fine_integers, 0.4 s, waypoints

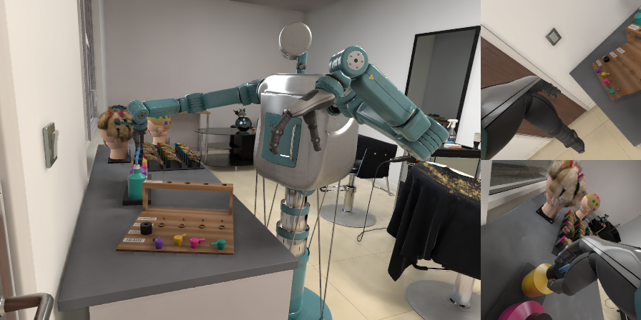R 508 -523 148, 0 -1 -100, -45 -89 1, 34, tips 15 22 124, 24 70 125, 7 72 126. L 438 381 338, 0 0 -100, -97 26 0, 96, tips 15 12 123, 21 -106 124, 4 -106 125. Base. Camera 976 883 476, -58 -78 -24, -81 59 6
50769,-52306,14773,30507,-7251,9,3428,1534,2177,12420,2426,7044,12535,716,7167,12570,43831,38096,33829,19125,-24915,-7,9600,1516,1197,12310,2121,-10564,12425,412,-10617,12530,0,0,0

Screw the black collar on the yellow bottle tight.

50672,-52296,14756,30820,6081,-69,4451,1570,1684,12418,2427,7675,12539,610,7755,12473,43814,38062,33866,19131,-24920,-18,9600,1516,1193,12311,2122,-10561,12426,412,-10614,12531,1,-7,-1
